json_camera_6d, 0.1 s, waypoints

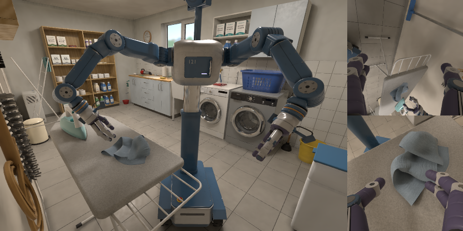R -283 74 720, 57 67 48, 31 37 -88, 72, tips 0 -45 146, 12 44 147, -12 44 147. L 267 123 493, -58 81 8, -43 -22 -87, 126, tips 0 75 145, 12 -74 147, -12 -74 147. Camera 1296, 0 -94 -34
{"right": {"position": [-0.283, 0.074, 0.720], "rotation": [0.764, -0.646, -0.004, 0.309, 0.371, -0.876], "gripper": 0.072, "thumb": [0.000, -0.045, 0.146], "index": [0.012, 0.044, 0.147], "middle": [-0.012, 0.044, 0.147]}, "left": {"position": [0.267, 0.123, 0.493], "rotation": [0.692, 0.540, -0.479, -0.434, -0.219, -0.874], "gripper": 0.126, "thumb": [0.000, 0.075, 0.145], "index": [0.012, -0.074, 0.147], "middle": [-0.012, -0.074, 0.147]}}

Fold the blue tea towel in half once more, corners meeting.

{"right": {"position": [-0.291, 0.081, 0.741], "rotation": [0.609, -0.788, 0.090, 0.514, 0.305, -0.802], "gripper": 0.073, "thumb": [0.000, -0.046, 0.146], "index": [0.012, 0.044, 0.147], "middle": [-0.012, 0.045, 0.147]}, "left": {"position": [0.267, 0.123, 0.493], "rotation": [0.689, 0.542, -0.480, -0.438, -0.216, -0.873], "gripper": 0.126, "thumb": [0.000, 0.075, 0.145], "index": [0.012, -0.074, 0.147], "middle": [-0.012, -0.074, 0.147]}}
